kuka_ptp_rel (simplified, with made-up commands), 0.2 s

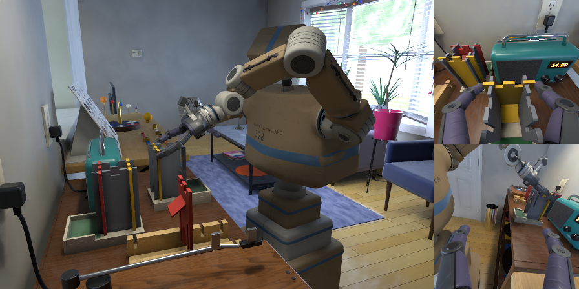R joints 6 68 18 140 -43 29 161, 315 -177 125, 22 95 -22, 97 -19 16, 126, tips 0 -74 146, 0 74 147. L joints 141 6 -117 108 -58 -25 -88, 562 69 154, 86 -14 -49, -16 -99 0, 89, tips 0 57 146, 0 -48 147. Torso joints 297. Base. Camera 826 830 372, -49 -83 -25, -86 51 0

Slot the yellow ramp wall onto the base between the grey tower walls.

R: PTP_REL {A1 -0.09, A2 -0.03, A3 0.11, A4 0.05, A5 -0.02, A6 0.00, A7 0.00}
L: PTP_REL {A1 2.52, A2 1.24, A3 1.42, A4 3.95, A5 -2.25, A6 0.95, A7 2.84}
L: GRIP(113.3)
L: SET_thumb({thumb_x 0.0, thumb_y 12.9, thumb_z 0.0})
L: SET_index({index_x 0.0, index_y -17.6, index_z 0.0})
